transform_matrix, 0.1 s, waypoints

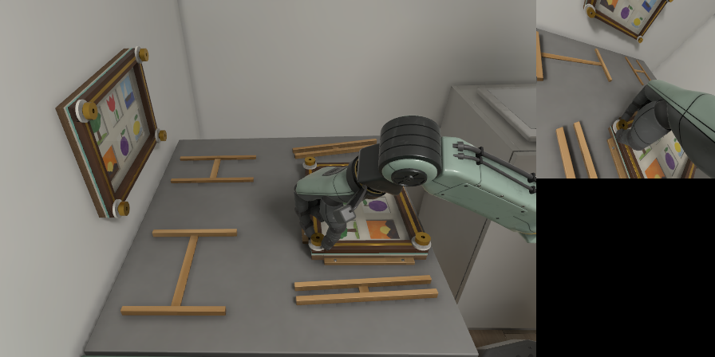R 506 392 833, 3 -1 -100, 100 -6 3, 10, tips 18 35 148, 21 74 150, 8 54 83, -14 50 74. Base. Camera 186 765 1306, 63 -52 -58, -66 -75 -4
matrix: 0.057 0.998 0.031 0.506 0.998 -0.057 -0.008 0.392 -0.006 0.031 -1.000 0.833; gripper: 0.010; thumb: 0.018 0.035 0.148; index: 0.021 0.074 0.150; middle: 0.008 0.054 0.083; ring: -0.014 0.050 0.074
base: 0.000 0.000 0.000

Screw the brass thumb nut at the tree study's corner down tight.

matrix: 0.066 0.997 0.030 0.506 0.998 -0.066 -0.002 0.393 0.000 0.030 -1.000 0.833; gripper: 0.016; thumb: 0.013 0.032 0.148; index: 0.027 0.078 0.149; middle: 0.008 0.054 0.082
base: 0.000 0.000 -0.001
